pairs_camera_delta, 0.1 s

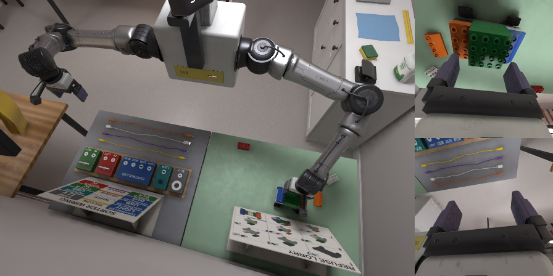R -526 -169 867, 7 43 90, -97 -18 16, 94. L 386 233 970, 7 43 90, -94 -29 21, 84. Camera 1110, -7 -42 -90

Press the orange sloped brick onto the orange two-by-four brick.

R: position x=+0 y=+0 z=+0 | L: position x=+23 y=+0 z=-15 rotation rx=+1.4 ry=+6.0 rz=+13.4
